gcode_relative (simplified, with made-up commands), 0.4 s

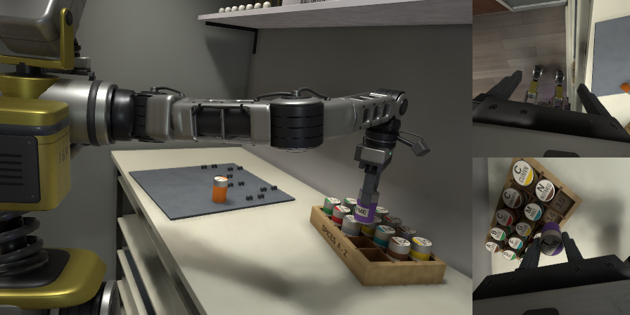R 30 -706 165, 1 0 -100, -77 64 -1, 42. L 402 37 271, 0 0 -100, 0 -100 0, 110. Base. Camera -685 -275 444, 95 -16 -27, -14 -99 10

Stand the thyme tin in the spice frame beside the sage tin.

T1 G91 G1 X-5.9 Y-3.8 Z-0.5 A0.2 B0.1 C-2.1 S36.1
